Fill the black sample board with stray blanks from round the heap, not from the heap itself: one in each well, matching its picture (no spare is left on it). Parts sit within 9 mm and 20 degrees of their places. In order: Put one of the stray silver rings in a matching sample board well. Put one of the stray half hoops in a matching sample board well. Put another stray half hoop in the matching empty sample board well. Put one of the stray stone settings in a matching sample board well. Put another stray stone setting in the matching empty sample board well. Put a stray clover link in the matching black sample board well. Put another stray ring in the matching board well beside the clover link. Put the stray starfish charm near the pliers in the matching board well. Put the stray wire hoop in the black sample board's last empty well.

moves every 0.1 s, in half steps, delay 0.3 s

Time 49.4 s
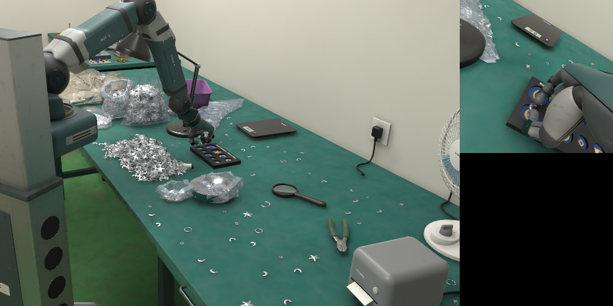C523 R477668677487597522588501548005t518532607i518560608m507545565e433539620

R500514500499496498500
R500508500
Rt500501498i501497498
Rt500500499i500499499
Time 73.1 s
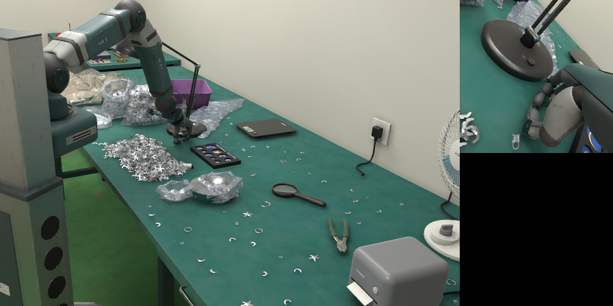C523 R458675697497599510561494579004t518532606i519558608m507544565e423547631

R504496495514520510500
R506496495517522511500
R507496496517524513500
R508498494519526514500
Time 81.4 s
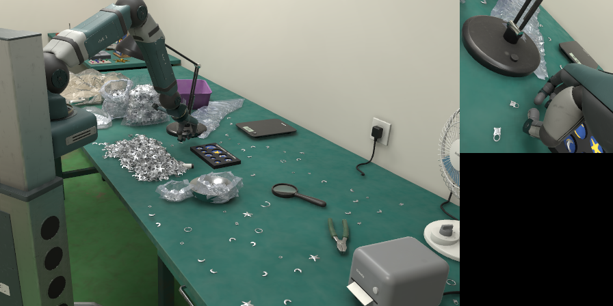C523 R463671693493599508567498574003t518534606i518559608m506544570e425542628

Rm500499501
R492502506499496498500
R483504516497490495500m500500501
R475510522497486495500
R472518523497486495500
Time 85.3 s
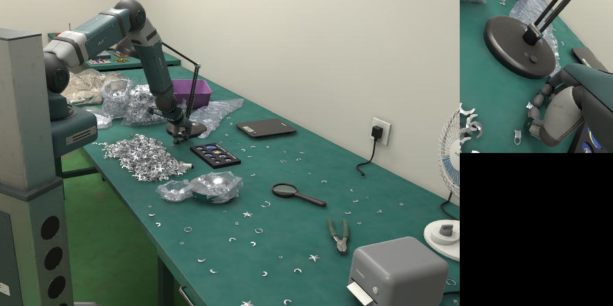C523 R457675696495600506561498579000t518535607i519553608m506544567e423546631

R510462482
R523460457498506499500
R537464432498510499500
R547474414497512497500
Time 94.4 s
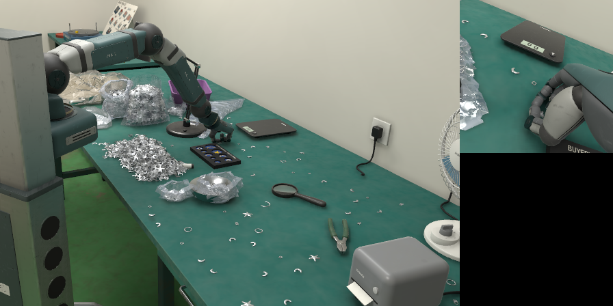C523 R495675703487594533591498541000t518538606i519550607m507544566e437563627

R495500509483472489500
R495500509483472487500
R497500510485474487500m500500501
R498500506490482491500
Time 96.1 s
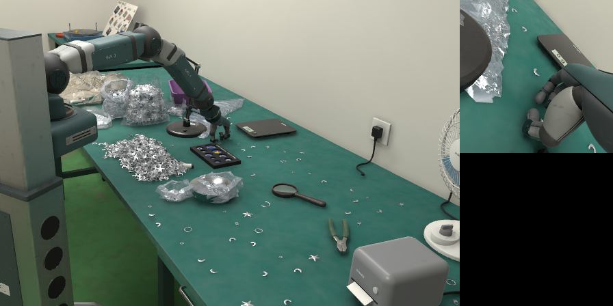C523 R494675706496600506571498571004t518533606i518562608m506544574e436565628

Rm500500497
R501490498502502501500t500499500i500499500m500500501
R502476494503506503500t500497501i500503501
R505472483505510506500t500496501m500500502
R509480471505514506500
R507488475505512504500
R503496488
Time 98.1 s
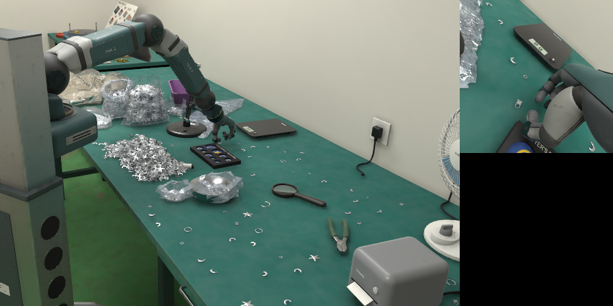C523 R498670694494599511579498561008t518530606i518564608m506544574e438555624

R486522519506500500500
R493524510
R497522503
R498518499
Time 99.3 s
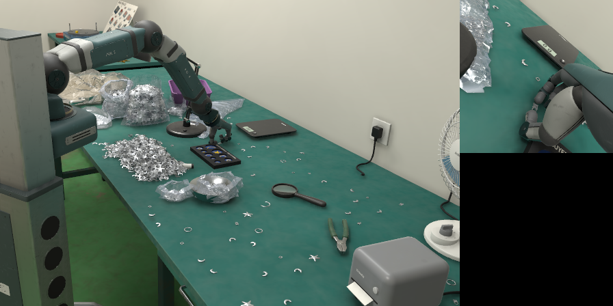C523 R495675699494599515579495561008t519529606i518561608m506544574e437561626

Rt499501500i500498499m500500499
Rt500502499i501496497m500500497
hold
Rm500500497
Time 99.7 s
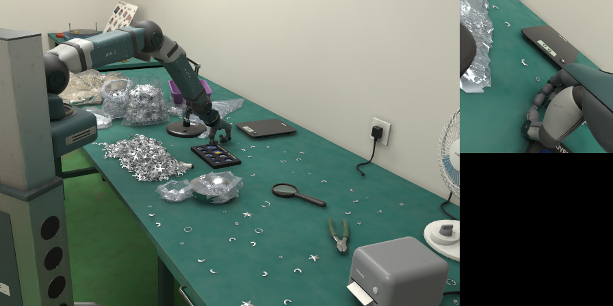C523 R495675699495599515579495561004t518532606i518557609m506544574e437561626

Rm500500497
hold
Rm500500497
R500502500
Rm500500497
R500500500
hold
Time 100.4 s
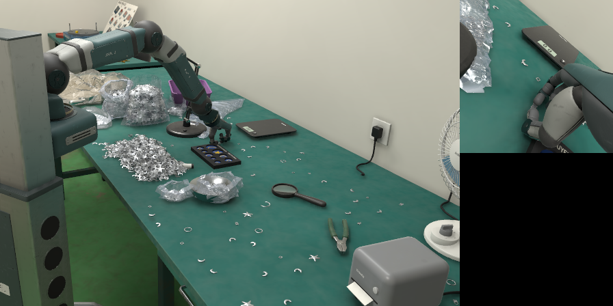C523 R495675699495599515579495561003t519533606i518558608m506544568e437561626

Rt499500500m500501499
R500498500t499499500i500497498
Rm500500501
Rt500500499m500499502
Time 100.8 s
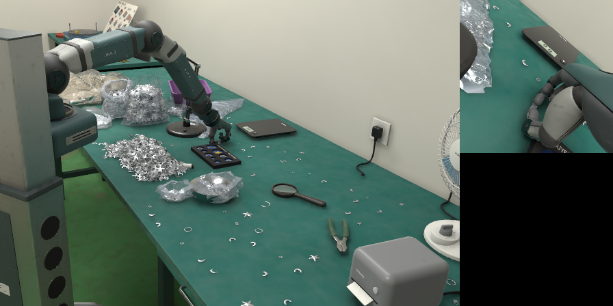C523 R494675699495599515579495561003t519533606i518558608m506544566e437561626

Rt500502499i500499500
R500498500m500500502
Rt499504501i500497501m500500508
R500498500t499504501i500496501
Rt500504501
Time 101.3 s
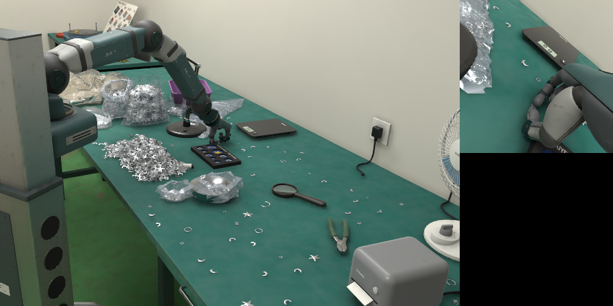C523 R494675699495599515579495561002t518532605i519555607m506544567e437560626

R501496498t500504500
R502486494498498499500
R506476487494496500500t500493500i499511500
R509478476492496500500t500488501i498515499
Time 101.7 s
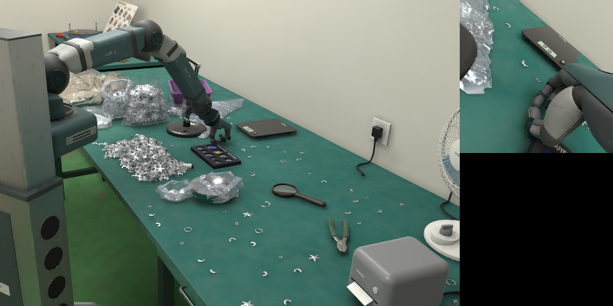C523 R494675699495599515579495561000t517537606i519552608m506543574e437560626

R510484472492498500500
R506494481t500495500i499506500
hold
R500500500
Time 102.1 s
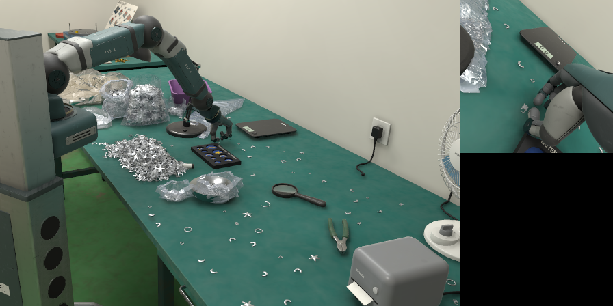C523 R495671697495599512578497562005t517532607i518561608m506544575e437556625

hold
R500498500
R500492500
R496486499500498500500
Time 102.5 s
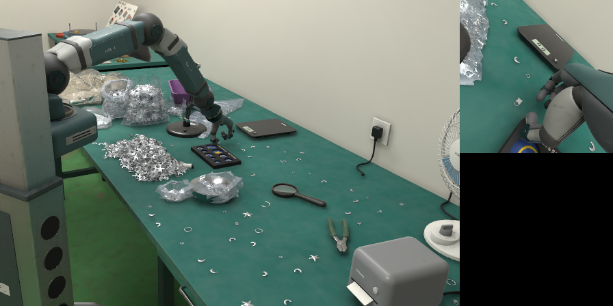C523 R496670694495599510578498563013t517527607i517567608m506544575e438555624

R482476497499494498500
R462466493495488494500
R445450490493482494500
R431442488492478491500t500501500i500499500
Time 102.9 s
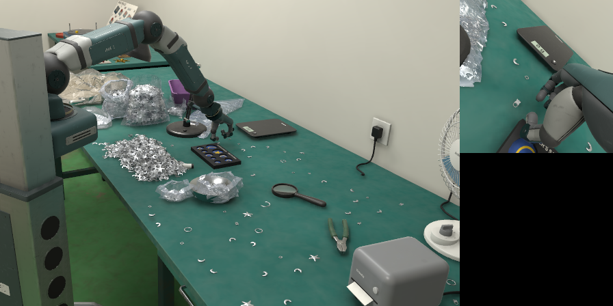C523 R496668694495599509577498563013t517527607i517567608m506544575e437553624

R420446487492474491500t500507497i501494497m500500498
R410456486493472489500t500502499i500498499m500500499
R405470484493470489500t501508497i501493497m500500498
R401484483491470489500t500498501i500501501m500500501
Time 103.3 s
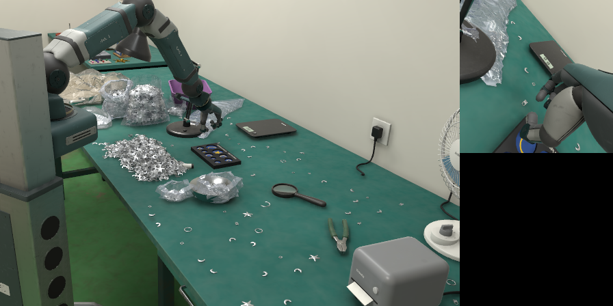C523 R483658691500600505568497574012t517528607i517566608m506544574e432541622

R400500485490470491500t501505499i501494499m500500499
R406516487493470489500t500497502i500502502m500500502
R424544490493472489500m500500501
R448564493493476489500
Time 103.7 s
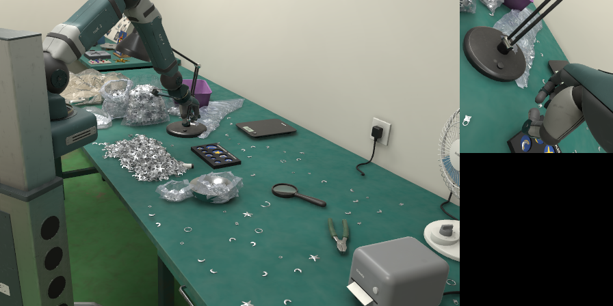C523 R467652688507600501552496585004t518533605i518561606m506543573e422528620

R473564498494482492500
R489548501496486493500i499501500
R496524501497492495500
hold
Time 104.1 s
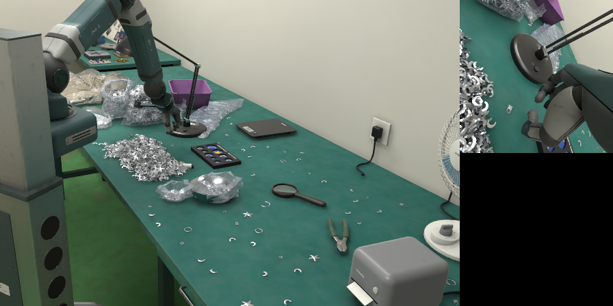C523 R451662685516599497532498595007t518531606i518563607m506543574e417529624

hold
R501510504502494494500t500497500i500502500
R499522510503490488500t500496500i500503500
R499534510503488488500
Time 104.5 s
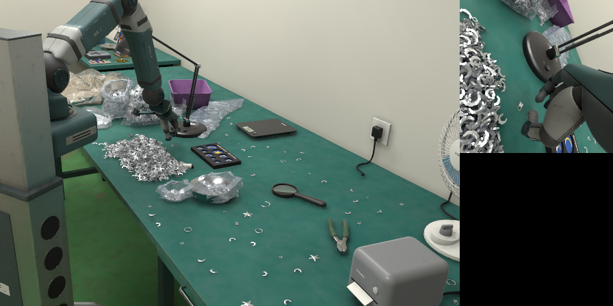C523 R450666685519598496527498596008t518531607i518564607m506543574e418534627

R498536506502488488500
R499530504502492492500
R499522502
R500512500
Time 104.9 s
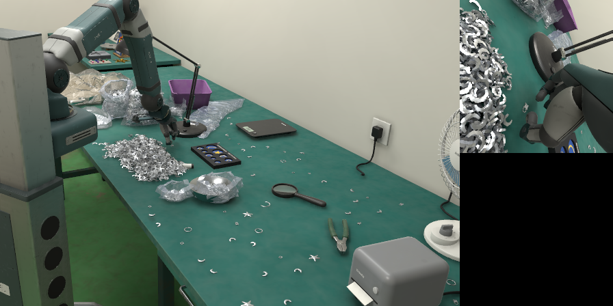C523 R450671687526597500520495598013t518527606i518566608m506543574e419538630

R501504498500500500500
R500504500t500500501
Rt500504501i500495500
hold
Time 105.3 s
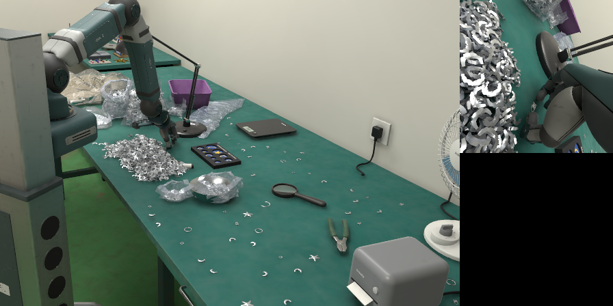C523 R450675687529596501518494598013t517527606i518567608m506543574e419542632

Ri500495500
Rt501503500i501495500
Ri501495500
Rt501498500i501495500
Ri500495500
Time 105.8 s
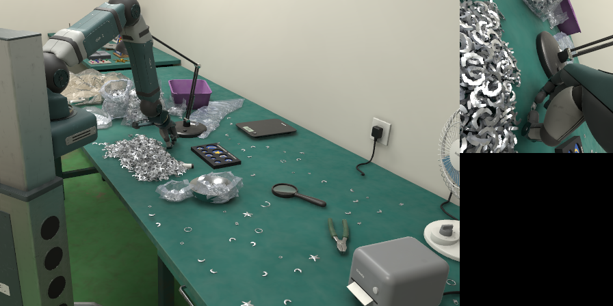C523 R450675687529596501518494598007t517530606i518561608m506543574e419542632

Rt500497501i500495501
Ri500496500
Rt500500501i500500501
Rt500503500i500498499m500500499
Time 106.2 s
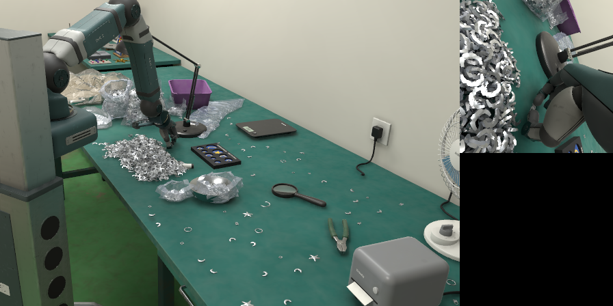C523 R450675688529596501518493598004t517530605i519555607m506543574e419542632

Rt501504499m500500497
Ri501497498
Rt501503499i501497499m500500497
Rm500500497
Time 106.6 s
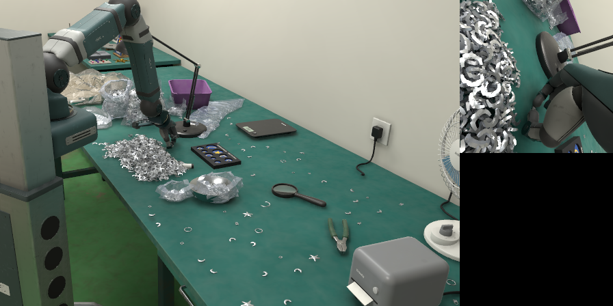C523 R450675688529596501518493598003t517531606i519554608m506543574e419542632

Ri500497499m500500497
Rm500500497
R504504501499498498500
R512502503498492491500i500497499m500500497
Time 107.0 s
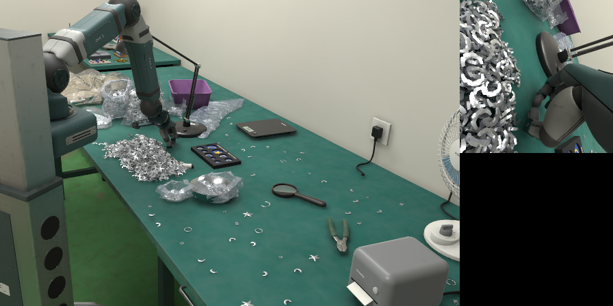C523 R450675687529596501518493598000t518534606i520553607m507543569e419542632

R515500505498488487500t500500501i500499501m500501499
R517500507498488487500t500501501i500499501
R517500507498488487500i500499500
R517500507500488485500t500502500i500499500
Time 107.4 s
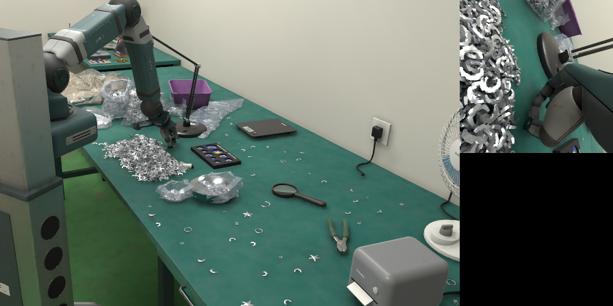C523 R452675688532595502514494599000t518535604i520550606m507544566e420543632

R517500507501488484500t500502500
R517500507501488484500m500500501
R517500507499488483500
R516500509501488482500m500500502
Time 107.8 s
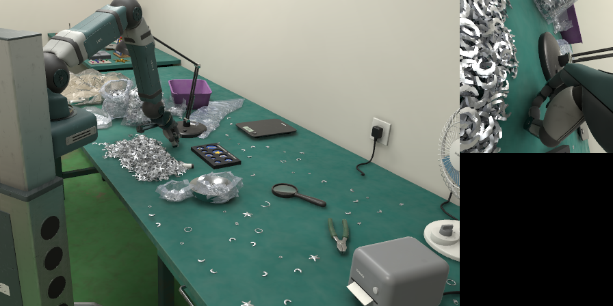C523 R455675690542591504504494600000t518536605i520549606m507544566e420544632

R513502506500490485500
R508502502
Ri500501500
Rt500499501i499505501m500500502
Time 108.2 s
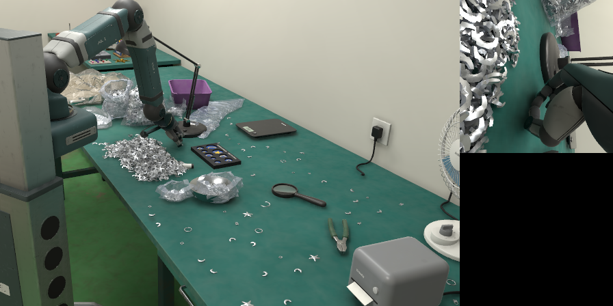C523 R459674691551585508496494600000t518537605i520549607m507544567e421546632

Rt500496501i499510501
Ri499511501m500500502
Rt500495501i499509501m500500502
Ri499504501m500500502
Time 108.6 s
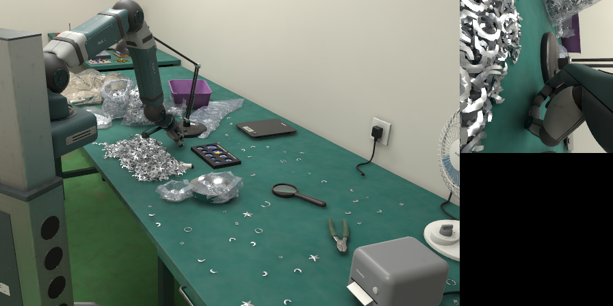C523 R460674692554584509493494600000t518537605i519552607m507544569e422547632

Rt500496501m499500504
Rt500497502
Ri500499500m500500502
hold
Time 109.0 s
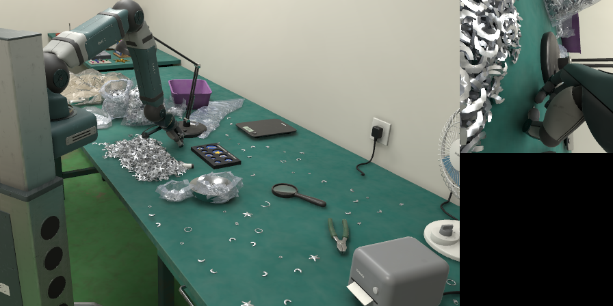C523 R460674692554584509493494600004t518534605i518562608m507544571e422547632

R500502500
R500500500
R500498500502502501500t500498502
R500494500503508509500
R500490500506520523500
R502488499507530531500t500494500i500505500
R506486495508536536500t500496499
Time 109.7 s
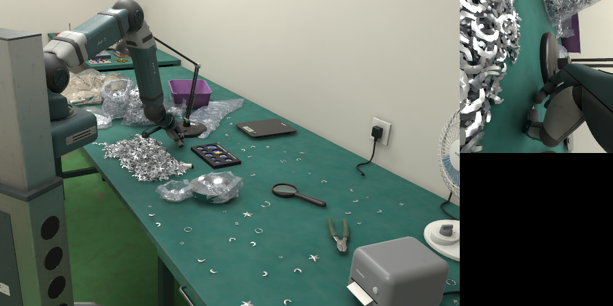C523 R460674692553584509494494600006t518532607i518561608m506544574e422547632

R507486492509540538500
R508490488509542538500
R508492486509544538500
R508494488508544538500
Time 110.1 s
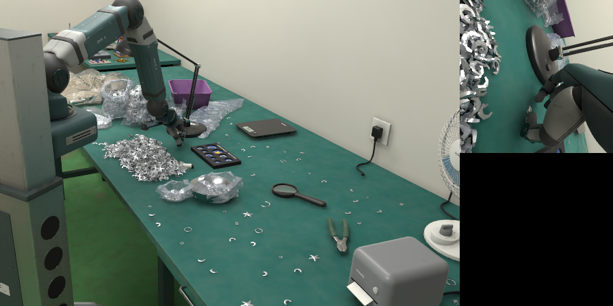C523 R460672691536593504515490598012t518527607i518565608m506544574e422543631

R508496488507540533500
R507498490508538529500
R504498493506530523500
hold
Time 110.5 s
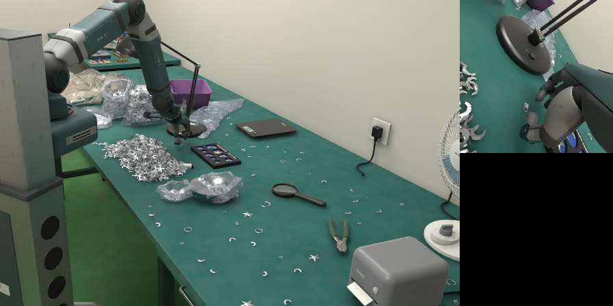C523 R460670688510599503547492588013t518527607i518566608m506544574e424540628

hold
hold
R498504508507508504500
R495510515514518510500
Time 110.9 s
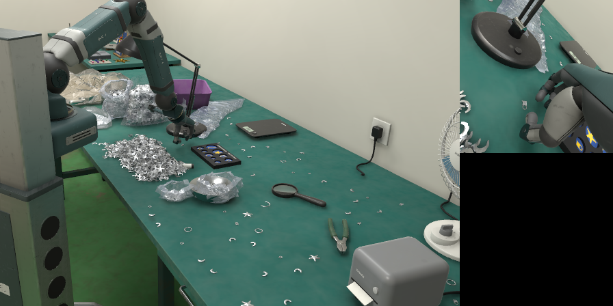C523 R460670687495600507565498576013t518527607i518566608m506544574e425540627

R494518515515522513500
R495524511515520513500
R496522505510512507500
R499516502
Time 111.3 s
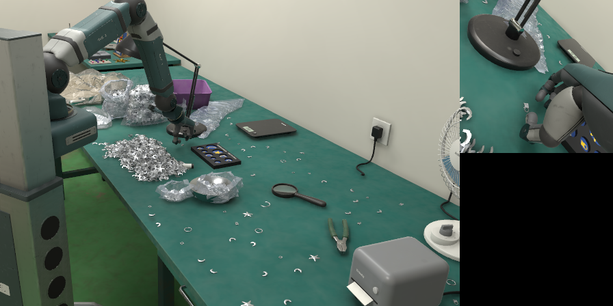C523 R460671689492599512570497572013t518527607i518566608m506544574e425541628

R500508500500500500500
Ri499500500
hold
hold
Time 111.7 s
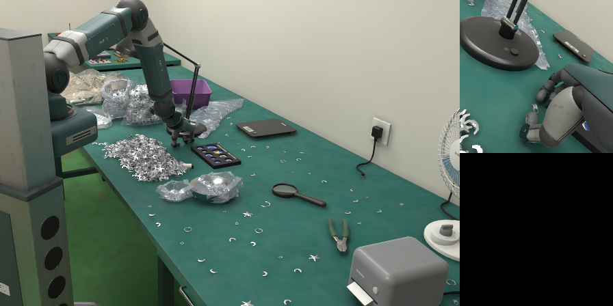C523 R459675691488597520576496564013t518527606i518566608m506544574e425545629

Rt500505501i501495500
hold
Rt500504500i501495499
Rt500502500i501495500
Rt499502500i500495500
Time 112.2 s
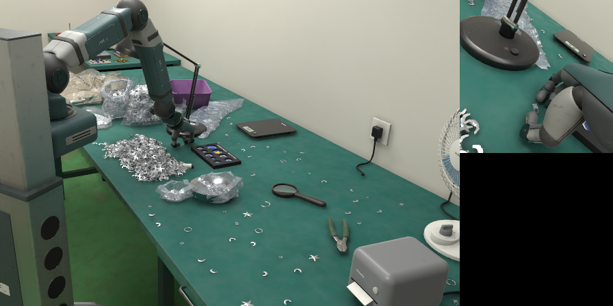C523 R459675691488597519576497564013t518527606i517566608m506544574e425545629

Rt499502500i500495500
Rt499503501i500495500
Rt500504501i501495500
Ri501495500
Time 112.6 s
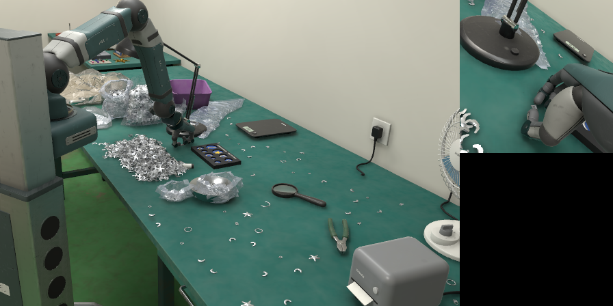C523 R459675691488597519576497564004t518532606i519558608m506544574e425545629

Rt500499500i500499499
Rt500501499i500498498m500500499
Rt500502498i501497497m500500497
hold
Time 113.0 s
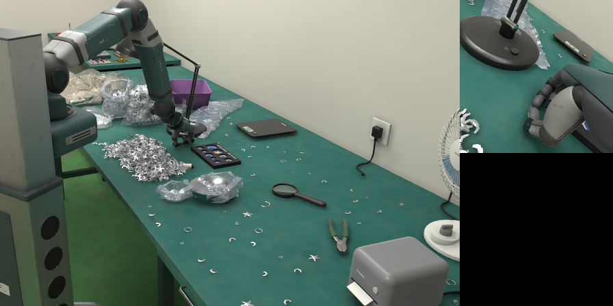C523 R459675690488597520576497564000t518535607i519554609m506544574e425545629

Rt500503499i501496498m500500497
Rm500500497
Rm500500497
Rm500500497
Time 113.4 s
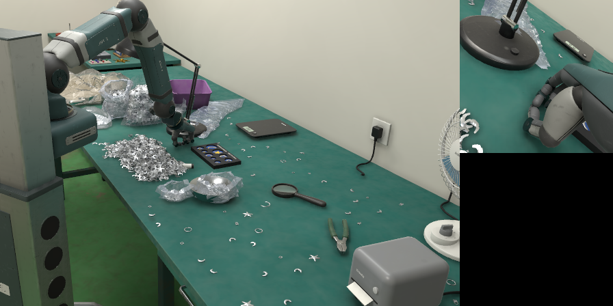C523 R459675691488597519576497564000t518535606i519554608m507544572e425545629

R500502500495494496500i500496498m500500497
R500500500488484492500t500502499
R499500502483476489500
R499500502484472485500t500501500i501497499
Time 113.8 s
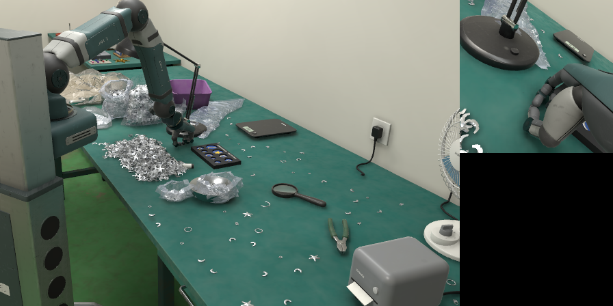C523 R459675691488597520576497564000t518535606i520554608m507544568e425545629

R499500502489478488500m500500501
hold
Ri500499499
R500500500500500500500t500500499i499500500m500500499
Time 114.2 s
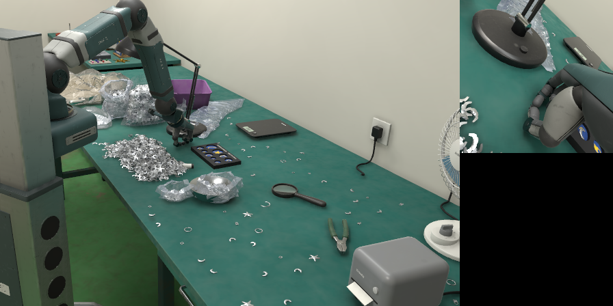C523 R459675690494599508566498576000t518535606i519553608m507544566e425545629

Rt500498500i499503500
Rt500495501i499505500
Rt500496500
Rt500500499i500503500
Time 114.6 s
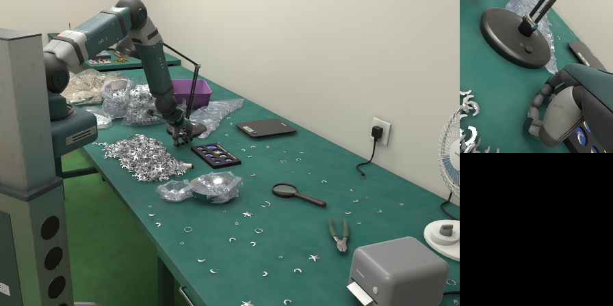C523 R459675690496600506562498578000t518534606i519553608m507544567e425545630

hold
Rt500502500
hold
hold
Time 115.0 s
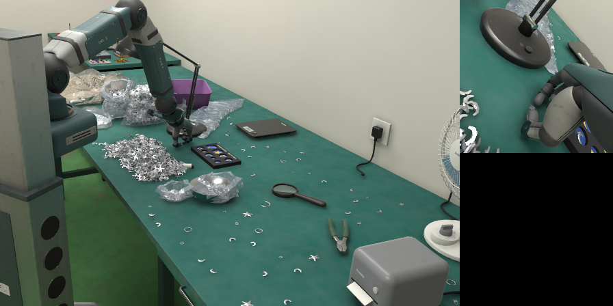C523 R459675690496600506562498578005t518531606i518558608m507544566e425545630

R501486496502504501500
R503474490505508504500t500497500i499506500m500500502
R508474479507512504500m500500505
R512482472507514504500i499504500m500500506
R508492479503510503500m500500505
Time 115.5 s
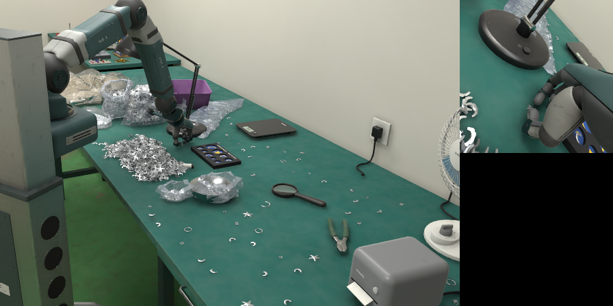C523 R459673690495600507564498577004t518532606i519559608m507544566e425544629

Rm500500503
R502500499
Rm500500501
hold
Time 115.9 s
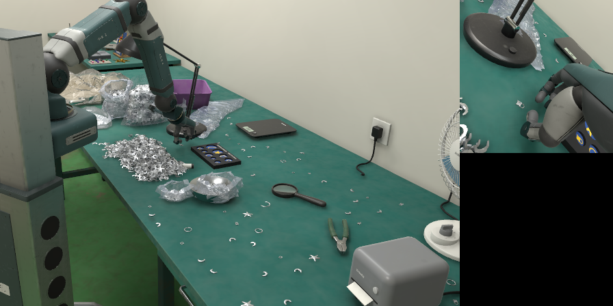C523 R461670686493599511569497572009t518530606i518564608m507544572e425540626

hold
R493504508500498500500
R489508517499496502500
R488516519498496501500m500500501
R489522516
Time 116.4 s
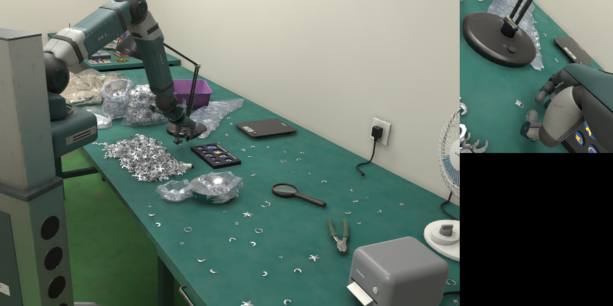C523 R461670686493599511569497572009t518530606i518564608m507544573e425540626

R493524508
R497518503500500500500
R500510500
R500504500t499500501
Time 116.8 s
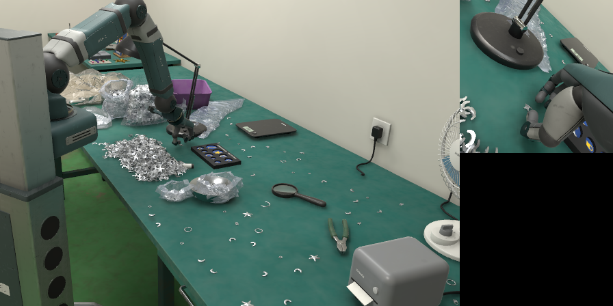C523 R459673689492599510568498574009t518530606i518564608m507544574e425543629

Rt499505501i500495500
Ri501495500
Ri501495500
Ri501495500
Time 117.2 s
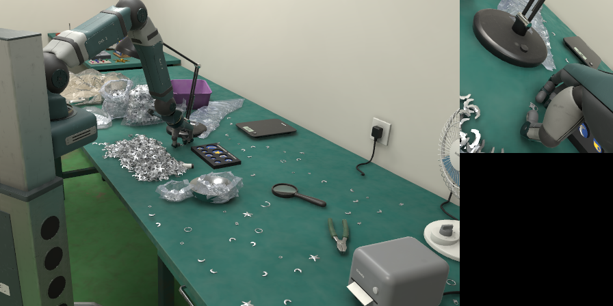C523 R458675690492599510568498574009t518530606i518564608m507544574e425545629

Ri500495500
Rt500502500i500495500
Rt500503500i500495500
Rt500503500
